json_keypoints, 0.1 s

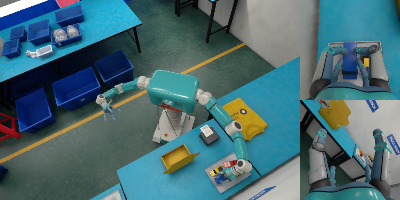R 418 -405 205, 50 86 -7, 86 -50 9, 126, tips 0 -73 123, 72 0 123, 0 72 123, -72 0 123. L 586 527 67, 45 -46 -77, -12 -88 46, 36, tips 0 20 119, 15 0 118, 0 -30 123, -30 0 123. Base. Camera 901 278 1522, -46 -28 -84, -35 93 -12
{"right": {"points": [357.9, -508.3, 213.1, 355.4, -368.6, 198.2, 481.4, -441.4, 210.9], "thumb": [0.0, -72.6, 123.2], "index": [72.4, 0.0, 123.3], "middle": [0.0, 72.4, 123.3], "ring": [-72.4, 0.0, 123.3]}, "left": {"points": [532.5, 582.2, 159.6, 583.0, 502.6, 80.2, 589.5, 552.1, 54.6], "thumb": [0.0, 19.6, 119.1], "index": [15.1, 0.0, 117.9], "middle": [0.0, -29.9, 122.5], "ring": [-29.9, 0.0, 122.5]}, "base": [0.0, 0.0, 0.000]}

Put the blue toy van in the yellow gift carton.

{"right": {"points": [357.8, -508.5, 213.0, 355.3, -368.8, 198.1, 481.3, -441.6, 210.9]}, "left": {"points": [526.8, 577.3, 201.1, 576.8, 493.6, 123.8, 584.4, 551.4, 93.9], "thumb": [0.0, 29.5, 123.0], "index": [29.5, 0.0, 123.0], "middle": [0.0, -29.6, 123.2], "ring": [-29.7, 0.0, 123.2]}}
